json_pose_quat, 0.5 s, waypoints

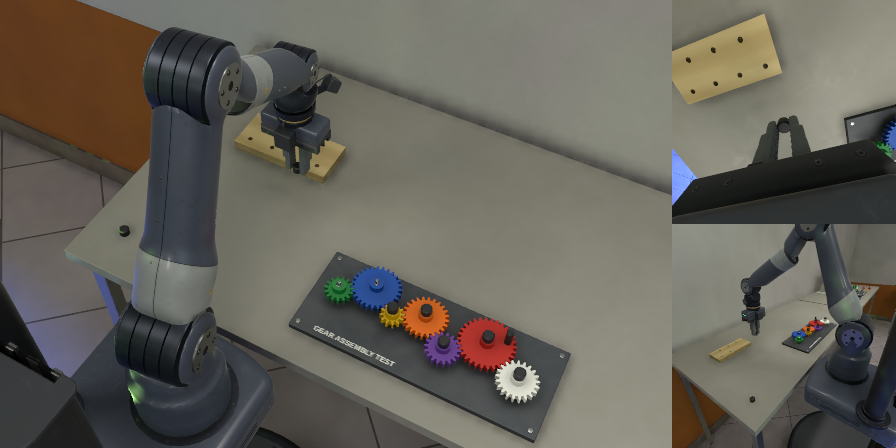R 501 60 108, 1 1 -100, 0 -100 -1, 18. Base. Camera -330 -480 1177, 54 30 -78, 49 -87 0
{"arm": {"position": [0.501, 0.060, 0.108], "rotation": [0.003, -1.000, 0.001, -0.005], "gripper": 0.018}, "base": [0.000, 0.000, 0.000]}

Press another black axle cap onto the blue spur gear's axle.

{"arm": {"position": [0.410, -0.106, 0.106], "rotation": [-0.001, -0.999, 0.049, -0.004], "gripper": 0.000}}
